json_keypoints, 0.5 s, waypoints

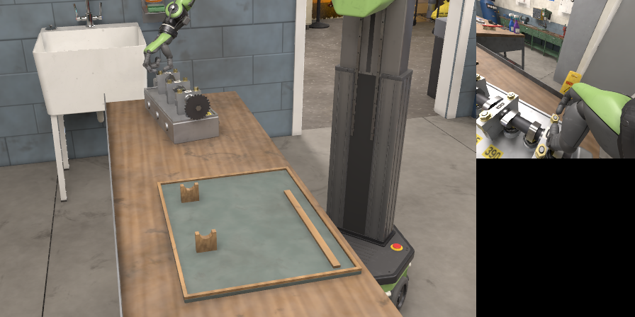R 468 -535 1001, 14 28 -95, 89 -45 0, 11, tips 17 28 107, 18 65 108, 6 43 74, -10 41 66. Base. Camera 1840 763 1562, -74 -52 -43, -57 82 -1
{"arm": {"points": [451.1, -568.8, 1115.2, 454.1, -527.9, 1001.4, 481.8, -541.9, 1001.3], "thumb": [17.0, 28.5, 106.6], "index": [17.5, 65.5, 108.2], "middle": [6.5, 43.4, 74.1], "ring": [-9.9, 40.7, 65.9]}, "base": [0.0, 0.0, 0.000]}

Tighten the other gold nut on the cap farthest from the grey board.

{"arm": {"points": [451.0, -568.8, 1192.7, 454.8, -527.5, 1079.0, 482.1, -541.2, 1079.0], "thumb": [16.7, 28.9, 107.0], "index": [17.5, 65.2, 108.1], "middle": [6.5, 43.6, 73.8], "ring": [-10.1, 40.6, 65.4]}}
